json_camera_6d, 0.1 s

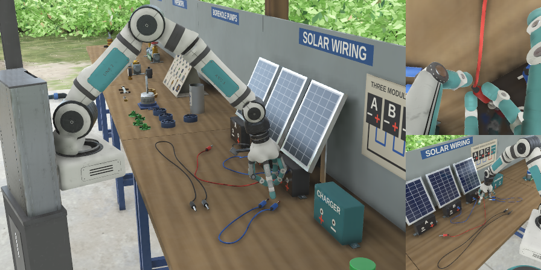R 218 149 1696, 25 90 35, 93 -33 16, 19, tips 0 -16 142, 97 -31 141, 13 13 145, -13 12 144, -103 -34 137. Base. Camera 719, -3 -95 -31
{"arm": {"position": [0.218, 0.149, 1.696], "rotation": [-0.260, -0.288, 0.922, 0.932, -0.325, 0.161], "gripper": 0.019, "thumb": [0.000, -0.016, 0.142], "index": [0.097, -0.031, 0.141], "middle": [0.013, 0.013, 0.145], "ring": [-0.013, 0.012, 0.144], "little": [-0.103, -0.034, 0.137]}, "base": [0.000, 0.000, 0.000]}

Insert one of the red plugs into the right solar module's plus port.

{"arm": {"position": [0.225, 0.146, 1.697], "rotation": [-0.260, -0.288, 0.922, 0.927, -0.341, 0.155], "gripper": 0.000, "thumb": [0.000, -0.011, 0.140], "index": [0.093, -0.030, 0.144], "middle": [0.006, 0.008, 0.141], "ring": [-0.006, 0.009, 0.141], "little": [-0.101, -0.033, 0.139]}, "base": [0.000, 0.000, 0.000]}
